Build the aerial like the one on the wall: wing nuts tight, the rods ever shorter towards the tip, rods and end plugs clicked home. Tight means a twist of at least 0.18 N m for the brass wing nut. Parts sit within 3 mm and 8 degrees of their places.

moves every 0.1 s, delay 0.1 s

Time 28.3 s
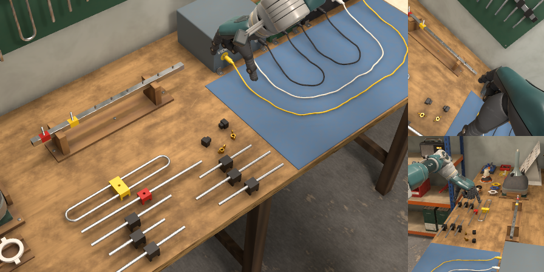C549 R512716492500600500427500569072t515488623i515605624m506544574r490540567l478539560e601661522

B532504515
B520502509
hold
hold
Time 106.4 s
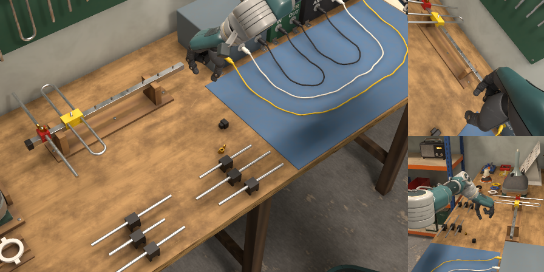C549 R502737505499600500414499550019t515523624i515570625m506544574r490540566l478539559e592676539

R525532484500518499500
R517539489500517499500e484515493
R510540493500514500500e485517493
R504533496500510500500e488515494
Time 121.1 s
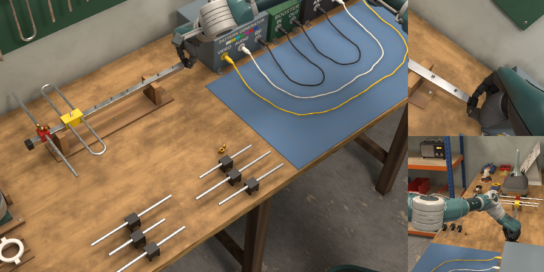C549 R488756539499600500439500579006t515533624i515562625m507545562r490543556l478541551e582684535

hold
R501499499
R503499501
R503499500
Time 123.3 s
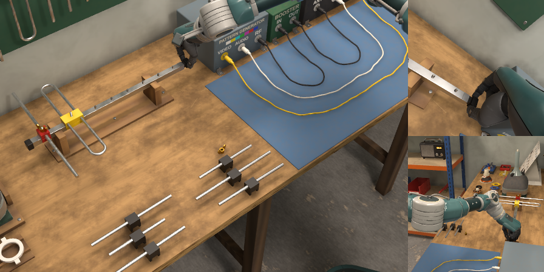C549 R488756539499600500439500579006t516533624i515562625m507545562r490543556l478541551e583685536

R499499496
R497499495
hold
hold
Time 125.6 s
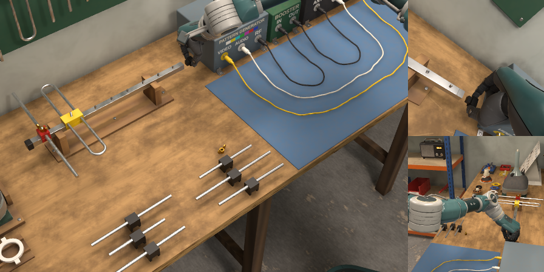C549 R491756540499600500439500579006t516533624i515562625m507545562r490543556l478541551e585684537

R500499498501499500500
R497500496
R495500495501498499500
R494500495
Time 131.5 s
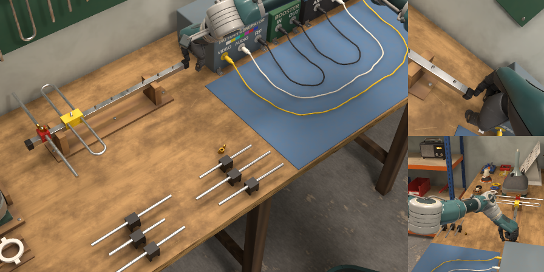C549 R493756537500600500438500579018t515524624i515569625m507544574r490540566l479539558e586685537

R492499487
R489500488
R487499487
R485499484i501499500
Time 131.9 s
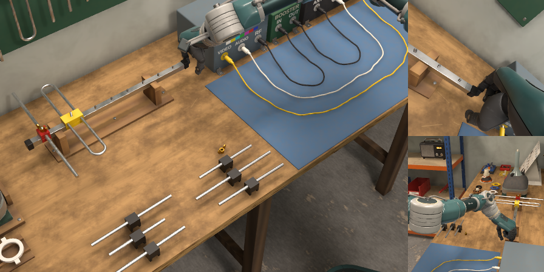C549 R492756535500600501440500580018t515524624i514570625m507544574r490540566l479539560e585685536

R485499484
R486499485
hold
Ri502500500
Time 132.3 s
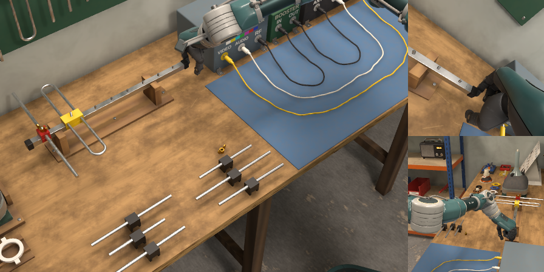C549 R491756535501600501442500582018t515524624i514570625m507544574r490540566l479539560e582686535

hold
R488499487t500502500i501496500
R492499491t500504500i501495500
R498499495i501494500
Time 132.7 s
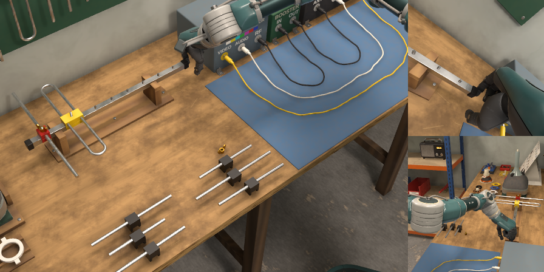C549 R491756535501600501442499582017t515525624i514570626m507544574r490540566l479539560e582686535

R505499501t500503501i501494500e514495507
R510497504t500503500
R509489503t500503499i501492498
R506479499t500509498i502487497m500500498r500500498l500500498
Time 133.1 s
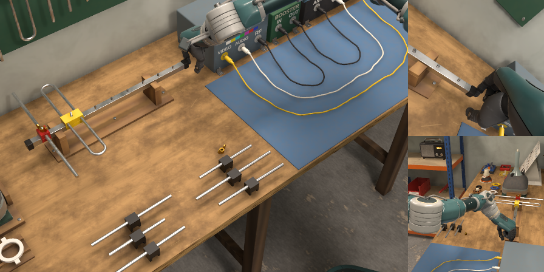C549 R492756535500600500439500579011t515529624i515567626m507544574r490540566l479539560e585684537

R505465493500498500500t501512497i502486496m500500497r500500497l501500497
R507460484500497500500m500500497
R511467469500496500500t501507498i501494498m500500497r500500497l501501497
R515480456500495499500t499491502i498510503m499500502r500500502l500500502e501491500
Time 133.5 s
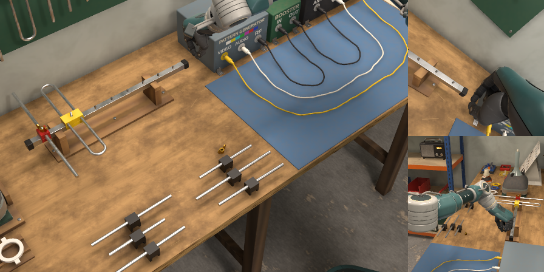C549 R495743531500600500436500577000t516540622i517553622m507544571r490540563l479539557e589680538

R517492448500494499500r500500502l500500502e498493499
R518498446500494500500m500499503
R518500446500494500500m500500502r500500502l500500502
R518500446500494500500t500499501
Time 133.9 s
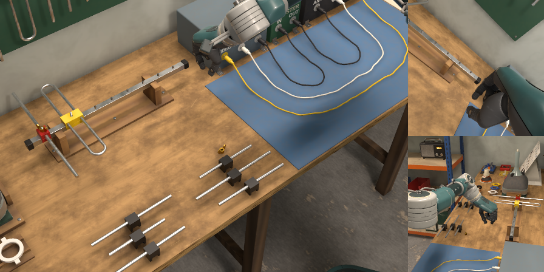C549 R502739511500600500431499572007t515531624i515562625m506543573r490540565l479539558e589678538

R518502445500494499500
R517506447500494499500e481502491
R516516451500494500500e478505489
R514527458500495500500
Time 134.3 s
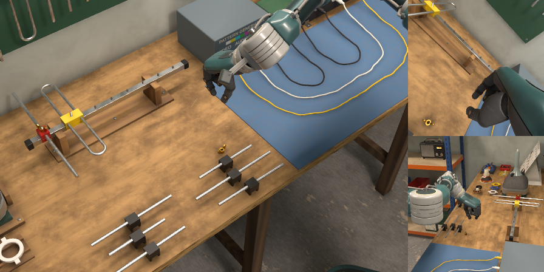C549 R508741490500600501425500566008t515531625i515562625m506544574r490540566l479539560e583679536

R510538471
R505541484500498499500
R502535493
R501523497
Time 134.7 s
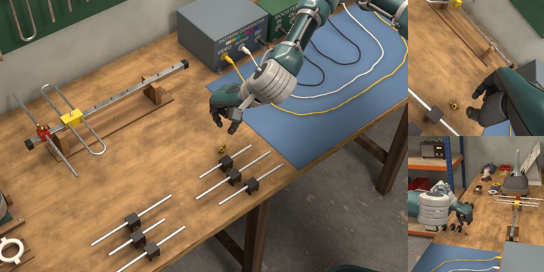C549 R512756480501600501422500563008t515531625i515562625m506544574r490540566l479539560e575685531

R501511499
hold
hold
R500500499
R500506499500500501500
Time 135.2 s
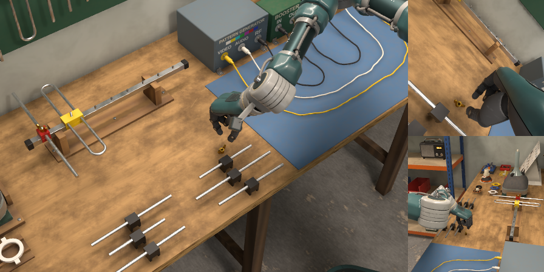C549 R512760480501600501422500563008t515531625i515562625m506544574r490540566l479539560e575689531

R500512498e499504499
R501517498e498506498
R500517499500501500500e498506498
R501517499
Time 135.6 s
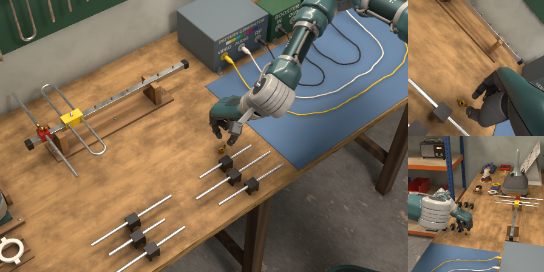C549 R512764479500600500422500563008t515531625i515562625m506544574r490540566l479539560e574690530

R500513499
R501507499
hold
hold
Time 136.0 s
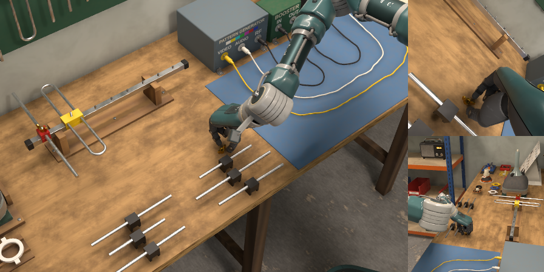C549 R512770479500600500423500563008t515531625i515562625m506544574r490540566l479539560e574693529

hold
Rt500506500i501495500
hold
Rt500506500
Rt500506500i500495500
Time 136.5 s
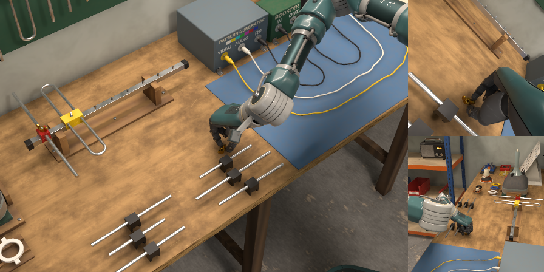C549 R512770479500600500423500563002t515535625i516559625m506544574r490540566l479539560e574693529

Rt500505499i500496500
Rt499505500i500495500
R500495499t500502500
R500487499t500506498i501495498m500500499r500500499l500500499
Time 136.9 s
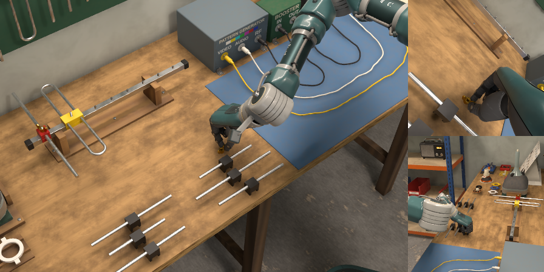C549 R512770479500600500423500563000t515540625i516555626m506544574r490540566l479539560e574693529

R501475499t501510496i501491496m500500497r500500497l500500497
R501463499l501500497
R500454499t501510497i501491497m500500497r500500497e505476507
R500449498m500500497r500500497l501501497e504472506
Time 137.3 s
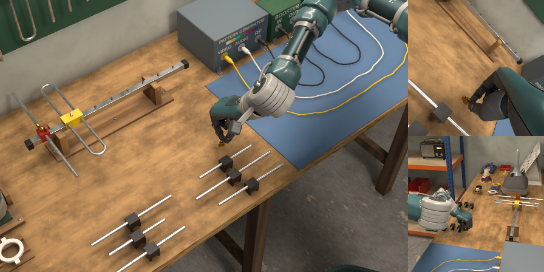C549 R512761480500600500423500563000t515541624i516554625m506544572r490540564l479539557e575689531

R501449498500500500500m500500497e504474504
R501452498t501509497i502490497m500500497r500500497
R501461499m500500497r500500497l500500498
R501472499
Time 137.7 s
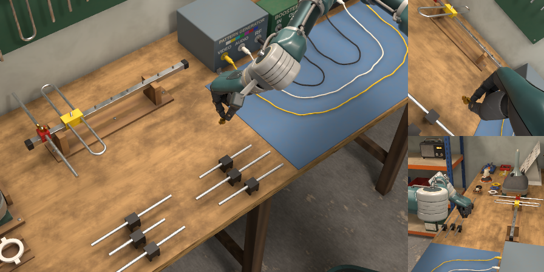C549 R512741479500600500423500563000t515541624i516554626m506544569r491540561l479540555e576679532

R501483499m500500497r500501497l500500498
hold
Rm500500497l500501498
Rm500501498r499501499
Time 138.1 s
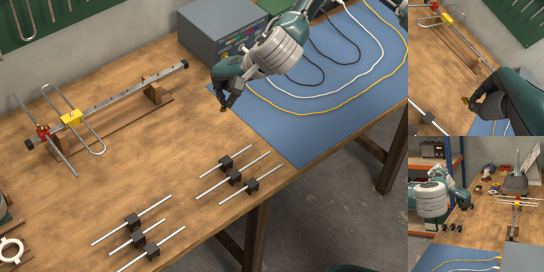C549 R512733479500600500423500563000t515541624i517554626m506544565r491541557l479540552e577676532

hold
hold
Rt502509497m500500499r500502499l500501500
hold
R501500498
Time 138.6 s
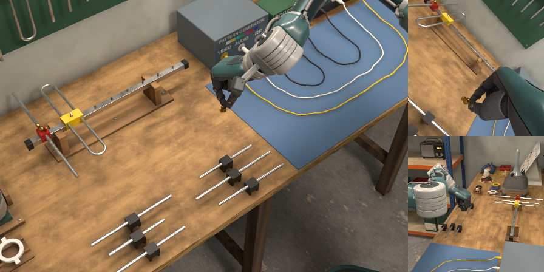C549 R512733479500600500423500563000t515541624i517554626m506545563r490542556l478542551e577676532

hold
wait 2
B502503500
B507510500
B514521500
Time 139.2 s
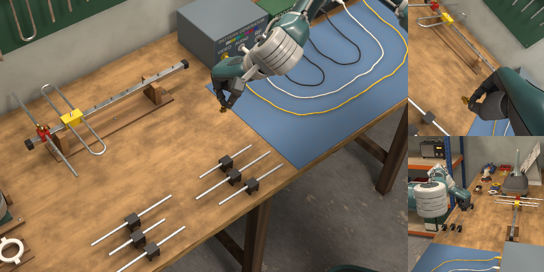C549 R512733479500600500423500563000t516541624i517554626m506545563r490543556l478542551e577676532

B522533500
B529543500
R499500498 B534551500
B537555500
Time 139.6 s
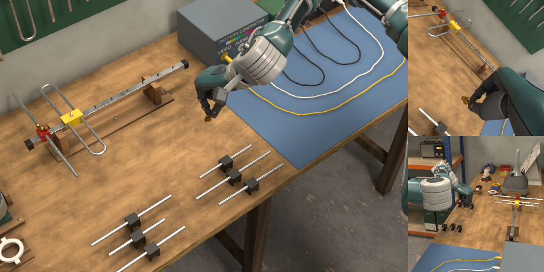C549 R501733470500600500423500563000t516541624i517554626m506545563r490543556l478542551e565676523

B537556500
B536554500
B534550500
B530544500
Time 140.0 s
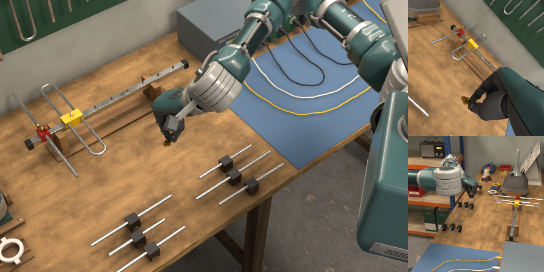C549 R479733453500600500423500563000t516541624i517554626m506545563r490543556l478542551e545676506

B524535500
B517525500
B509514500
hold
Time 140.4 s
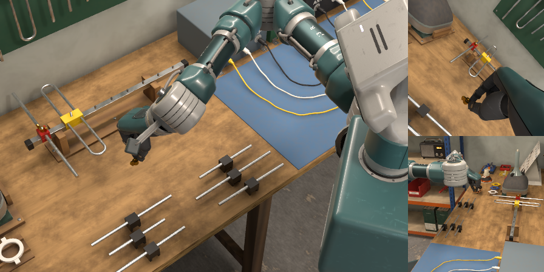C549 R465733442500600500422500563000t516541624i517554626m506545563r490543556l478542551e531676495

hold
hold
hold
hold
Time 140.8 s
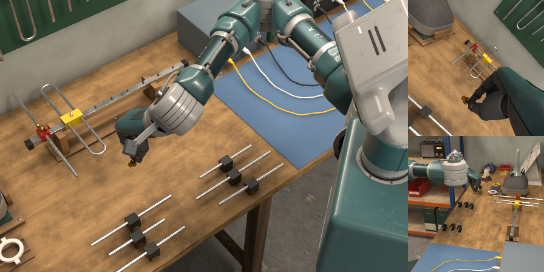C549 R465733442500600500423500563000t516541624i517554626m506545563r490543556l478542551e530676494

hold
hold
hold
R494500507
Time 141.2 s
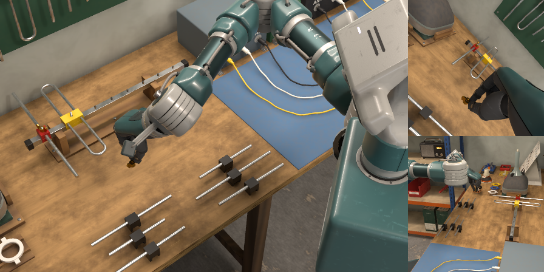C549 R464733441500600500423500563000t516541624i517554626m506545563r490543556l478542551e529676494

R486500516500501500500t503509497
R476501528
R469501535500502500500
R464501540e505500503
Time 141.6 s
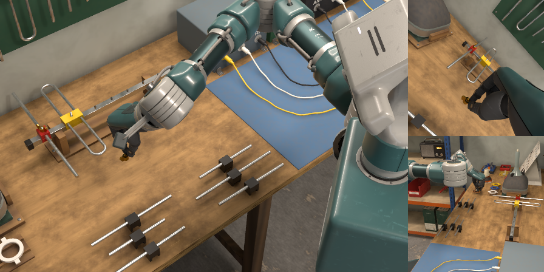C549 R459734447500600500423500564000t516541625i517554626m506545563r490543556l478542551e531677495

R463500542500502501500e502499501
R463500543e498501499
R463500543501502501500e493502496
R462501543501502501500e490501494
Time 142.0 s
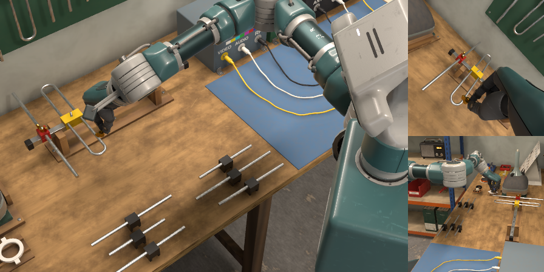C549 R444734465500600500425501566000t517541625i517554626m506545563r490543556l478542551e531677495

R462502542500502500500
R464502541500502501500
R469505535500502501500
R480510523
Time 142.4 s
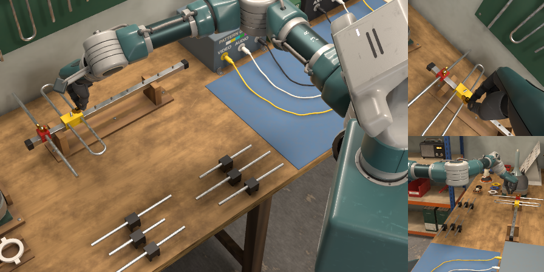C549 R429736483501600499426501568000t517541625i517554626m506545563r490543556l478542551e526678492

R490514510
R497511501
R500504499
hold
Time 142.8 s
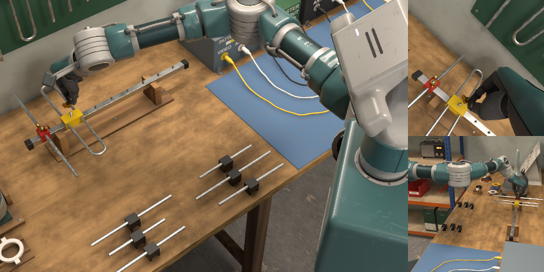C549 R423740489500600499427501568000t517541625i517554626m506545563r490543556l478542551e523681490

hold
hold
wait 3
R501498499
hold
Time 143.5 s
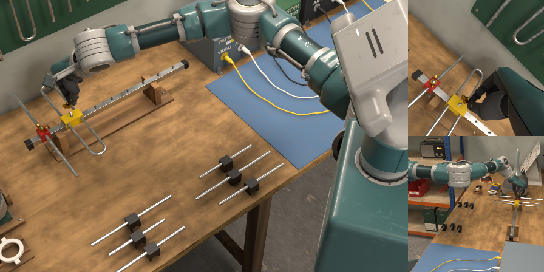C549 R423741489500600500427500569000t517541625i517554626m506545563r490543556l478542551e523681490

hold
hold
R502504498502500502500
R503508497504500504500t501509497
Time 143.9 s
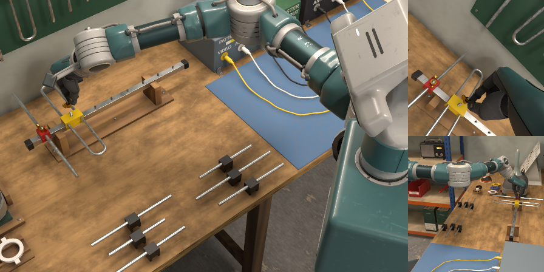C549 R423740489500600500427500569000t517541625i517554626m506545563r490543556l478542551e523681490

R503511496504500504500
R502509497
R501508498
R501507499
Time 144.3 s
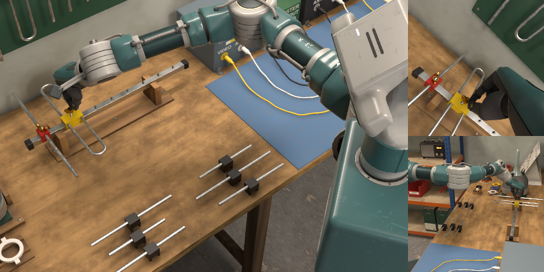C549 R424745489496600504427494568000t516541625i517554626m506545563r490543556l478542551e524683491

R500507499e498501498
R501506499
R501503499
R501502499
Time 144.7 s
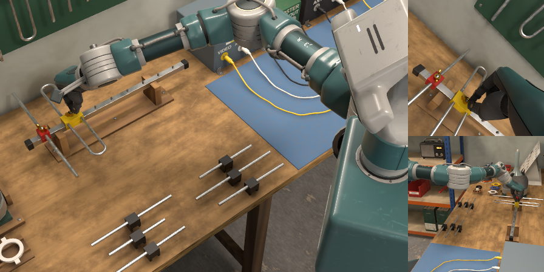C549 R423747489495600504427494568000t516541625i517554626m506545563r490543556l478542551e524683491

hold
hold
R500499499
hold
R501500499
R501500499
R501499499
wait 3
Rt501509497
R501500499t500504499i500496499
R502501499499500499500t500499500i500501500
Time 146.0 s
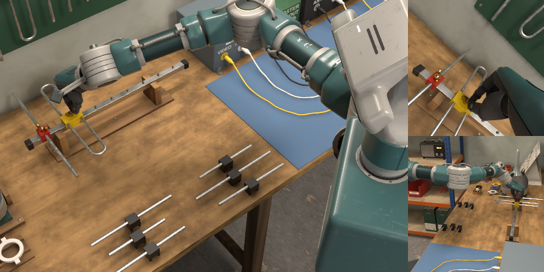C549 R423747489496600504427494568000t516541625i517554626m506545562r490543556l478542551e524684490

R502501499499500498500
R503501498499500498500t500498500i500501500
R503500496499500498500t500497500i500501500
R505499495t500496500i500503499
